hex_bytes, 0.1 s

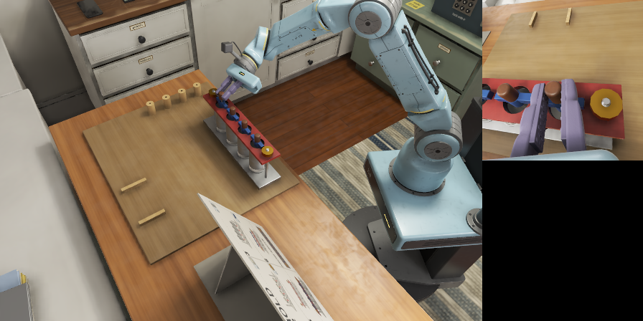R -67 690 831, -65 35 -67, -72 -1 70, 14. Camera 1703, -1 76 65, 100 2 0

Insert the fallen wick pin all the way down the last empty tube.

7D9800810800800800E26
